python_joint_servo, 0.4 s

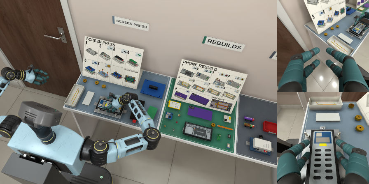R joints 69 57 -83 99 -64 54 -154, 474 -112 43, 0 71 -71, 100 0 0, 66, tips 19 -41 131, 19 41 131, -19 43 131, -19 -42 131. L joints -11 66 25 118 -83 67 -118, 478 314 169, 54 -54 -64, -71 -71 1, 15, tips 19 16 131, 19 -16 131, -19 -16 131, -19 16 131. Torso joints 673. Base. Camera -231 -473 1399, 53 12 -84, 27 -96 3
right.servo_j([1.197, 0.997, -1.443, 1.733, -1.109, 0.948, -2.681])
right.gripper.move(0.066)
right.move_thumb(0.019, -0.041, 0.131)
right.move_index(0.019, 0.041, 0.131)
right.move_middle(-0.019, 0.043, 0.131)
right.move_ring(-0.019, -0.042, 0.131)
left.servo_j([-0.194, 1.152, 0.437, 2.056, -1.449, 1.166, -2.063])
left.gripper.move(0.015)
left.move_thumb(0.019, 0.016, 0.131)
left.move_index(0.019, -0.016, 0.131)
left.move_middle(-0.019, -0.016, 0.131)
left.move_ring(-0.019, 0.016, 0.131)
torso.move(0.673)
base.move(0.000, 0.000, 0.000)

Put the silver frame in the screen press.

right.servo_j([1.195, 0.997, -1.445, 1.735, -1.112, 0.945, -2.681])
right.gripper.move(0.079)
right.move_thumb(0.019, -0.053, 0.131)
right.move_index(0.019, 0.053, 0.131)
right.move_middle(-0.019, 0.039, 0.132)
right.move_ring(-0.019, -0.039, 0.132)
left.move_ring(-0.019, 0.016, 0.132)
